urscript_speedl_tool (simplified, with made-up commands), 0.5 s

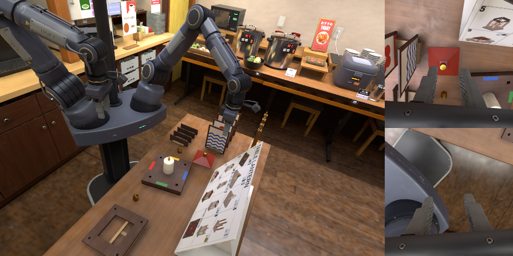R -280 460 650, 1 100 0, -6 0 -100, 42. L 210 541 704, -1 100 0, -39 0 -92, 31. Base. Camera 772, 7 61 79, 99 -11 0

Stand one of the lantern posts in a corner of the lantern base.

right: speedl(in_tool([0.000, 0.000, 0.000, 0.00, 0.00, 0.00]), a=5)
right: rq_move(157)
left: speedl(in_tool([0.160, -0.135, -0.080, 0.00, 0.00, 0.11]), a=5)
left: rq_move(183)
set_base([0.000, 0.000, 0.000])
